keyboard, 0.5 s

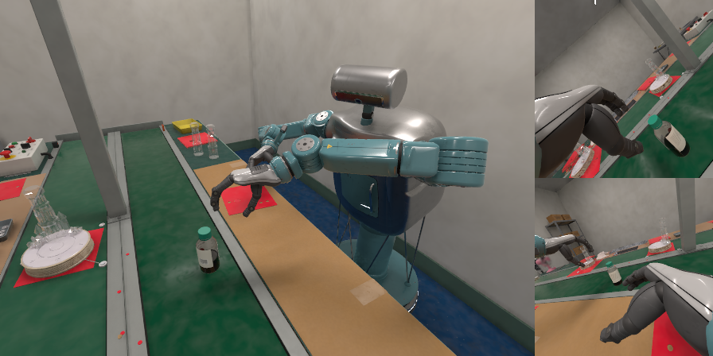R -10 427 798, 32 47 -82, -93 0 -37, 88, tips 15 -5 124, 21 98 125, 5 98 125. L -92 368 535, -45 89 -11, 86 46 21, 62, tips 15 -8 124, 24 -85 126, 7 -86 126. Camera 567, -1 47 88, 100 2 0

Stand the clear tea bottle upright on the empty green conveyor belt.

L> d4 r3 s1 j1
